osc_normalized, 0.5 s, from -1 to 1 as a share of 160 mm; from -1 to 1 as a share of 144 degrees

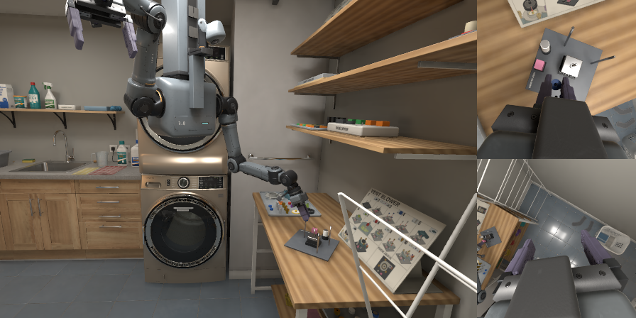R 508 -500 1645, 43 0 -90, 0 -100 0, 94. L 531 354 1014, 46 17 -87, 35 -94 0, 21. Base. Camera 1111 -682 1515, -71 68 -19, 69 72 3

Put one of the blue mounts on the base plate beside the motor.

[0.000, 0.000, 0.000, 0.000, 0.000, 0.000, -1.00, 0.000, -0.004, -0.123, 0.000, 0.000, 0.000, 1.00, 0.000, 0.000, 0.000]
